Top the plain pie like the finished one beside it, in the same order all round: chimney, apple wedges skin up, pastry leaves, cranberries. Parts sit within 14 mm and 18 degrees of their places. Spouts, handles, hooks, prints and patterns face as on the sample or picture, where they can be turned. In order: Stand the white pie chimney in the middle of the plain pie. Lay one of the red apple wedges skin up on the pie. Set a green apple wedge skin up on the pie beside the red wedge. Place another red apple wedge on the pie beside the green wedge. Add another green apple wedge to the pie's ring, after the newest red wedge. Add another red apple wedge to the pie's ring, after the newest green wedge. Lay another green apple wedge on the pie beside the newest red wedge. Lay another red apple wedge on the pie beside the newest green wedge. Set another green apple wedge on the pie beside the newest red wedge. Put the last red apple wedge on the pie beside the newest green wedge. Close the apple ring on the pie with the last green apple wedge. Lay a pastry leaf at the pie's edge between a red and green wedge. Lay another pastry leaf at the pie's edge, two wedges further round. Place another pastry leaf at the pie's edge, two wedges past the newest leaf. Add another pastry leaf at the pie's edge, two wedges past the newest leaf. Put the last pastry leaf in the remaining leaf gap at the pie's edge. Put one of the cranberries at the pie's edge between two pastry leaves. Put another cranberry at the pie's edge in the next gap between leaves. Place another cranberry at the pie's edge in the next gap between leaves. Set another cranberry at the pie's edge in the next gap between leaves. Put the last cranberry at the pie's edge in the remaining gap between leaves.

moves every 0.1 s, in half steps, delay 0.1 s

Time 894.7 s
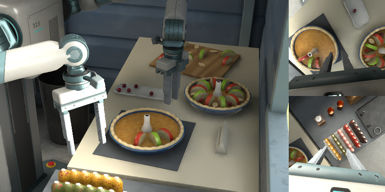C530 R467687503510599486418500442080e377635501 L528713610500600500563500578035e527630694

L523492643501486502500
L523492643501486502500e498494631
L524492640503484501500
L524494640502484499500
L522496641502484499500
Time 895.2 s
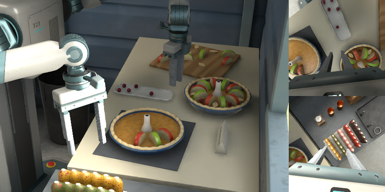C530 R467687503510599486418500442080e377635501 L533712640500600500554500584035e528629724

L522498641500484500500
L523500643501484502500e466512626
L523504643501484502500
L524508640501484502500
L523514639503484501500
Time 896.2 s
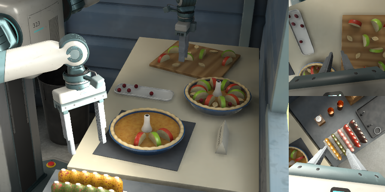C530 R467687503510599486418500442080e377635501 L545716704500600500532500595035e509639778

L522522637503490501500
L521520633502490499500
L520520619502492499500
L516518603502492499500
L512518576
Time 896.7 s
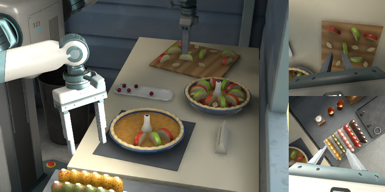C530 R467687504510599486418500442080e377635501 L549721732500600500525500597035e495647795

L508516552
L503510527
L501504512
hold
hold
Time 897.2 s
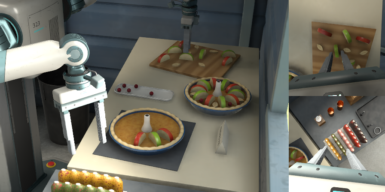C530 R467687503510599486418500442080e378635501 L551724741500600500523500597035e490651800

hold
hold
hold
L498498497
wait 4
L497514499500498500500
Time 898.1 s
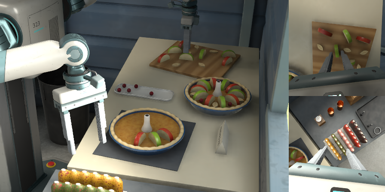C530 R467687503510599486418500442080e378635501 L551724740500600501523499597035e490651799

L497528499
L497536499
L498532501
L498524501
L498514501
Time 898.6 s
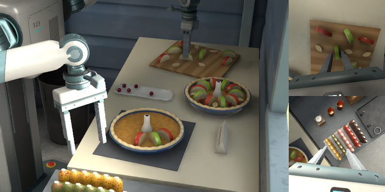C530 R467687503510599486418500442080e378635501 L551730740500600501522499597035e491651799

hold
hold
hold
L497498499500500500480
hold
hold
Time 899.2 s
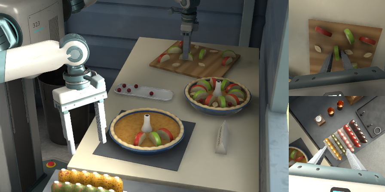C530 R467687503510599486418500442080e378635501 L551732740500600501522499597029e491652799

L500498500500500500497
hold
hold
L497498499500500500496
L497498499500500500508
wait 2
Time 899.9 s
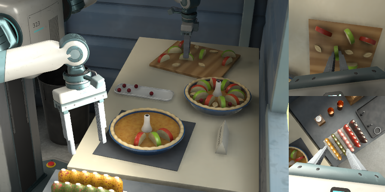C530 R467687503510599486418500442080e378635501 L551732740500600501522499597015e491652799

hold
L498498501
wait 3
L498476501
L497456495
L494442473e509478492
L488444446500498500500e527468475
L483452413e544462458
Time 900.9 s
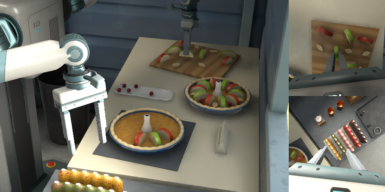C530 R467687504510599486418500442080e378635501 L551726739500600500522500597016e491651799

L479460389500496500500
L477466376500496500500
L477468371498494501500
L475470372498492501500
L475472372498492501500
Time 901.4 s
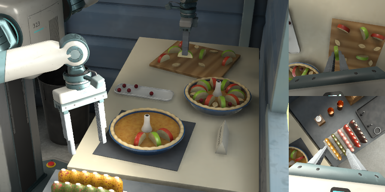C530 R467687503510599486418500442080e378635501 L547718716500600501520499598016e502643787

L475472372499492498500e562456406
L477472371499490498500
L477472371499490498500
L474474371498488501500
L474480371498488501500e548466384
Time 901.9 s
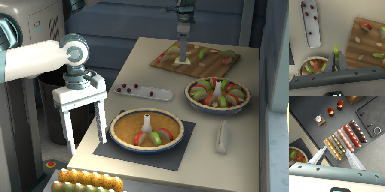C530 R467687503510599486418500442080e378635501 L543712691500600501513499599016e515634767

L477486371498488501500
L477492371497488499500
L477496371499488498500
L475498370499488498500
L475500370500488500500e522488367
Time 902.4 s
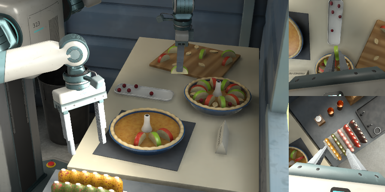C530 R467687503510599486418500442080e377635501 L537709659500600501503499600016e524628742

L475504370498490501500e516494369
L477506371497490499500e509496369
L477510371497490499500
L477512371499490498500
L476512374499490498500
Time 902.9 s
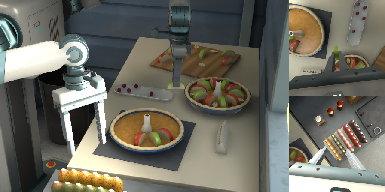C530 R467687503510599486418500442080e377635501 L533710631500600501495499600016e528626713

L476512374499490498500
L477512376497492499500
L477512379497492499500
L481512392497494499500
L483514410499494498500
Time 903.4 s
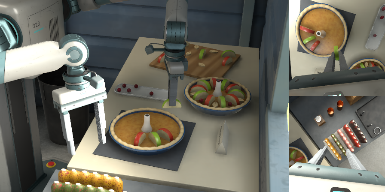C530 R467687503510599486418500442080e377635501 L528714603499600501488499599016e525629686

L488516436
L491518461
L495514482
hold
L500500500
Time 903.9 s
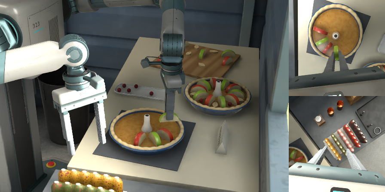C530 R467687503510599486418500442080e377635501 L525717588500600501486499599016e521633672

hold
hold
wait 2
L499498506
L500498507
hold
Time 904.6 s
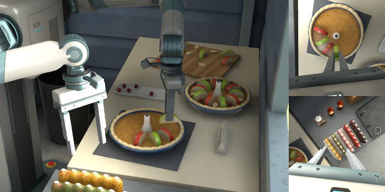C530 R467687503510599486418500442080e377635501 L525718588500600501486499599016e521634672

hold
hold
hold
L497516502
L494534502
L494544502
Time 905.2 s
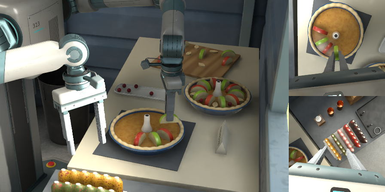C530 R467687503510599486418500442080e377635501 L525719589500600501486499599016e521634672

L497538502
L498526501
L499514503
hold
L498502504500500500510
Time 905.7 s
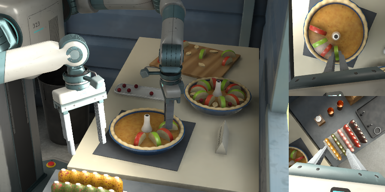C530 R467687503510599486418500442080e377635501 L525726588500600501486499599016e521638671

L499500503500500500507
hold
hold
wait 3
L498484504
L498472504
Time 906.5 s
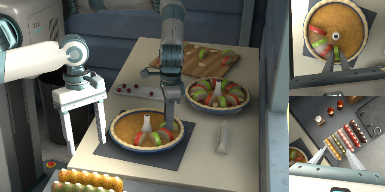C530 R467687503510599486418500442080e377635501 L525727588500600501486499599023e521639671

L499458503
L498454508
L499456532e504468528
L497464564498498501500
L499476599498494501500
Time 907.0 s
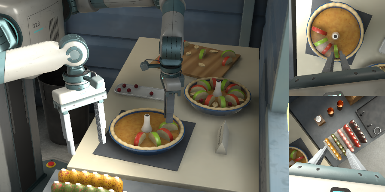C530 R467687503510599486418500442080e377635501 L525719590500600501486499599023e521634673

L500488623500492500512
L499498635500490500500
L498502638501488502500
L498504638501486502500
L498504638501484502500
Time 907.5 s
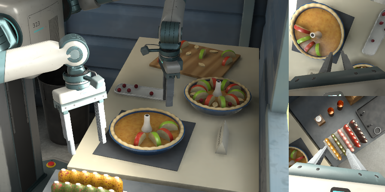C530 R467687503510599486418500442080e377635501 L525717615501600500480500598035e527628698

L498504638501484502500e501492624
L498506638501482502500
L498506638501480502500
L498506638503480501500
L498506638502478499500
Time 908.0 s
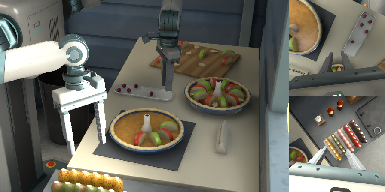C530 R467687503510599486418500442080e377635501 L525718644500600500467500595035e527626726

L498506638502478499500e470510628
L498506638501478502500e462514631
L498504638501478502500
L498506638501478502500
L498506638502480499500
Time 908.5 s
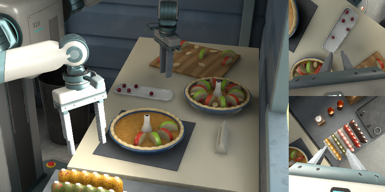C530 R467687503510599486418500442080e377635500 L525719674500600500452500588035e520629756

L497506636502480499500
L499506635502480499500e425540618
L499506635501480502500e417544613
L499504635501482502500e411554608
L498506634501486502500e406566601
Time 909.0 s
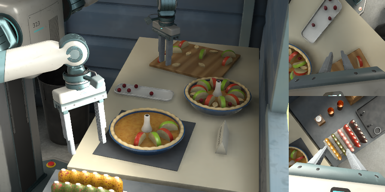C530 R467687503510599486418500442080e377635501 L525721703500600500439500579035e504638785

L497506629502486499500e406570589
L498506616502488499500
L497506600502490499500
L500508575503494501500
L498510552503496501500
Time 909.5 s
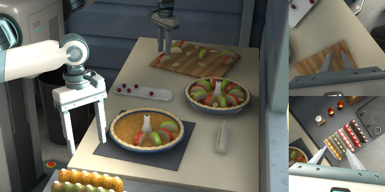C530 R467687504510599486418500442080e377635501 L525723730500600499431501573035e483653804

L500508529
hold
hold
hold
hold
hold
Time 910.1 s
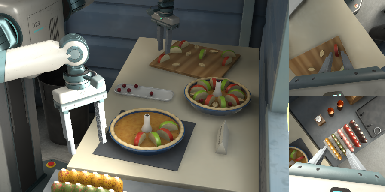C530 R467687503510599486418500442080e378635501 L525724737500600500430499572035e478656808

hold
L496498498
hold
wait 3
L499516498
L501530497500498500500
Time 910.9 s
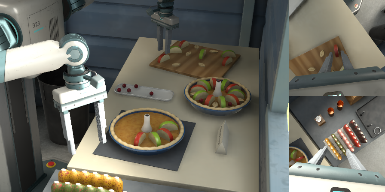C530 R467687503510599486418500442080e378635501 L525724737500600500430499572035e478656807

L499538498
L499534498
L497524499
L497514499
hold
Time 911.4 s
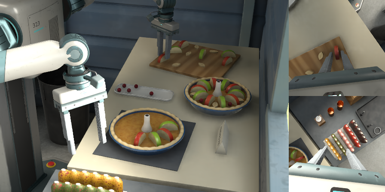C530 R467687503510599486418500442080e378635501 L525731736499600501430499571035e479656807

hold
hold
L498498501499500498480
hold
hold
L498498501500500500497
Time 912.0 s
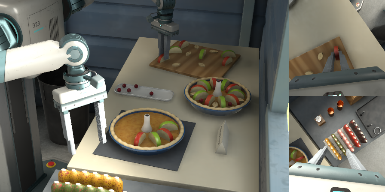C530 R467687503510599486418500442080e378635501 L525732736500600500430500571016e479656807

hold
hold
L497478499500500500496
L498458494500500500508
L499446469
L498450439
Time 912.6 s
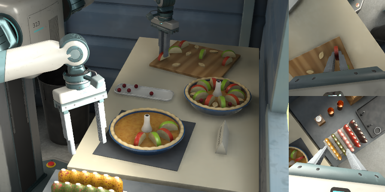C530 R467687504510599486418500442080e378635501 L525728736500600500430500571015e479656807

L496462404500502500500
L495472381500504500500e598432420
L495480366500506500500
L493482363500506500500
L493486363498506501500
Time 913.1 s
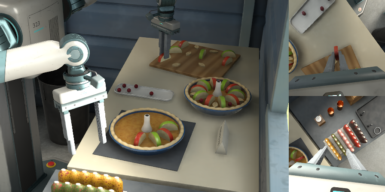C530 R467687503510599486418500442080e378635501 L525721713500600501431499573016e495645795

L493488363498506501500
L494490362497508499500e583452372
L494492362497508499500
L494492362497510499500
L494492362497510499500
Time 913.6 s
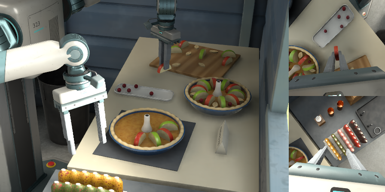C530 R467687503510599486418500442080e378635501 L524719683500600501435499576016e515633768

L494492362498510501500e551478360
L495492364498510501500e541480357
L495492364499510498500
L494492365499508498500
L494492365499508498500
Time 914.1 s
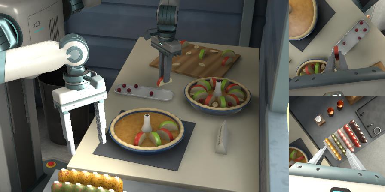C530 R467687503510599486418500442080e377635501 L523718656499600501441499580016e526628737

L494492365497508499500
L495494364497508499500
L495492364497508499500e497504365
L495492366497508499500e489504368
L495492371499508498500
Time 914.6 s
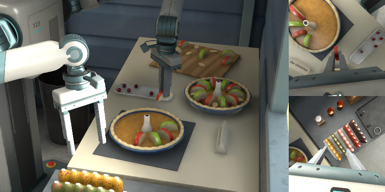C530 R467687503510599486418500442080e377635501 L522716622499600501446499584016e528628707

L495494385
L497496401499504498500
L497506430
L498516458497502499500
L499514481
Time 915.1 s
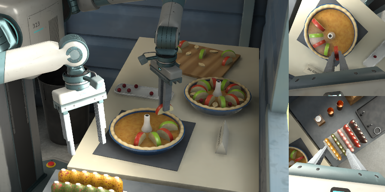C530 R467687503510599486418500442080e377635501 L522716600500600501449499586016e524630683

hold
hold
hold
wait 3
L501498504
hold
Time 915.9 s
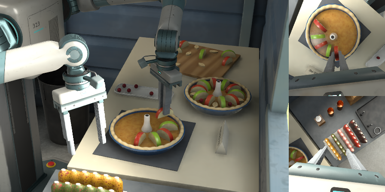C530 R467687503510599486418500442080e377635501 L522718598500600500450500586016e524632681

L501498504
hold
hold
L498518504
L496534505
L496544505
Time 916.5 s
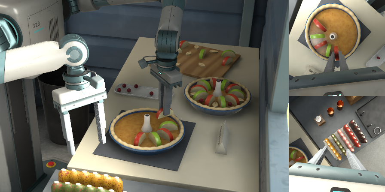C530 R467687503510599486418500442080e377635501 L522720598500600500450500586016e524632681

L498536504
L498524501
L498514501
hold
L499502503500500500510
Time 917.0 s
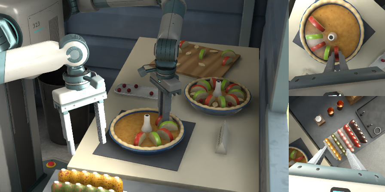C530 R467687503510599486418500442080e377635501 L521726598500600500450500586016e525636681

L499500503500500500507
hold
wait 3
L499484503
L499472503
L499458503
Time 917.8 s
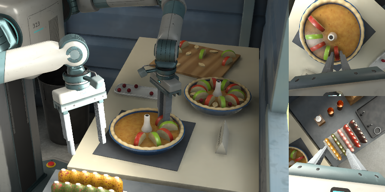C530 R467687503510599486418500442080e377635501 L522726598500600501450499586023e525636681

L498454508
L502456532
L506462566500502500500
L510476602
L513488624500504500512
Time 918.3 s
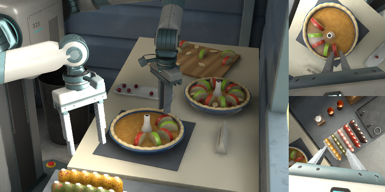C530 R467687503510599486418500442080e377635501 L522718603500600500450500587023e525631686

L513498635500506500500
L513504638501508502500e512496622
L513504638501508502500
L512504636501508502500
L513504638500510500500
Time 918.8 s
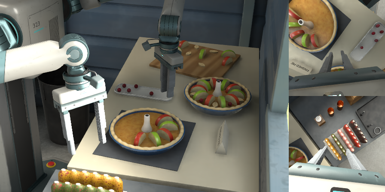C530 R467687503510599486418500442080e377635501 L525717631500600500454500589035e528629713

L515506637500510500500
L513506638501512502500
L513506638503512501500e472514627
L513504638503512501500e465516627
L515504637502512499500e457520627
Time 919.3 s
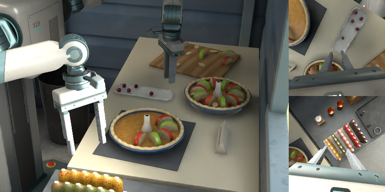C530 R467687503510599486418500442080e377635501 L528718660500600500461500592035e525632743

L515506637500512500500e449522625
L513506638500514500500
L512504636501514502500
L512506636503514501500
L513504635502512499500
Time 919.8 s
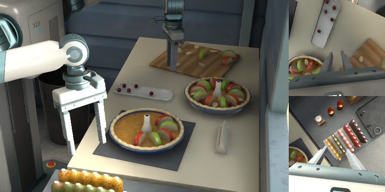C530 R467687503510599486418500442080e377635501 L532720690500600500470500596035e513637772

L513506635502512499500
L515506637500512500500
L515506637500510500500
L515504637502510499500
L512504636503510501500
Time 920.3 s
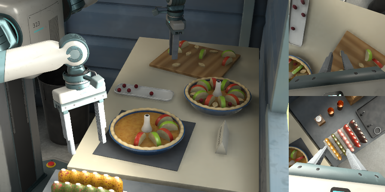C530 R467687503510599486418500442080e377635501 L535721719500600499479501598035e495647795

L512504634503510501500
L512506629
L510506616502506499500
L509506600502506499500
L506508573
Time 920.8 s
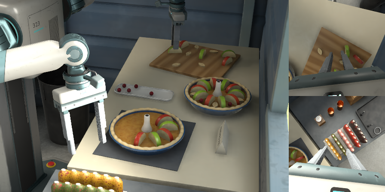C530 R467687504510599486418500442080e378635501 L538723748499600500486500599035e477656808

L504510550
L502508528
hold
hold
hold
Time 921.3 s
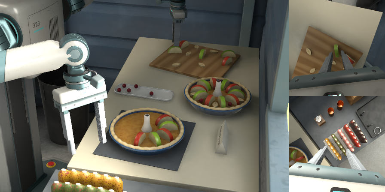C530 R467687504510599486418500442080e378635501 L539725759500600500488500599035e472659811

hold
hold
hold
L498498497
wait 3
L497498499
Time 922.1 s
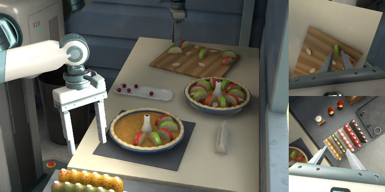C530 R467687504510599486418500442080e378635501 L539725758500600500487500599035e472659811

hold
L497500499
L496514501
L496528501
L496536501
L497532499
L498522501
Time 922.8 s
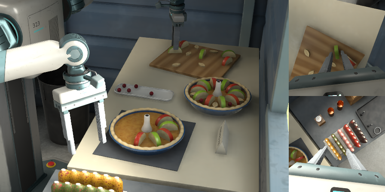C530 R467687504510599486418500442080e378635501 L539729758500600500487500599035e472659811

L498512501
hold
hold
hold
L499498498500500500480
hold
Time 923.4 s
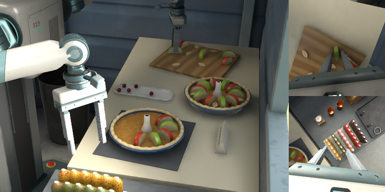C530 R467687504510599486418500442080e378635501 L539732759500600500487500599035e472659811

hold
L498498501500500500497
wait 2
L497498499500500500496
L497494499500500500508
L497478499
L497458495500502500500
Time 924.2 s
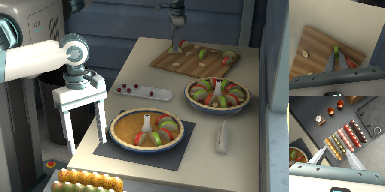C530 R467687504510599486418500442080e378635501 L539732758500600500487500599015e472659811

L493450471500512500500
L487454441500522500500
L482466408500530500500
L479476386500534500500
L475484372500536500500
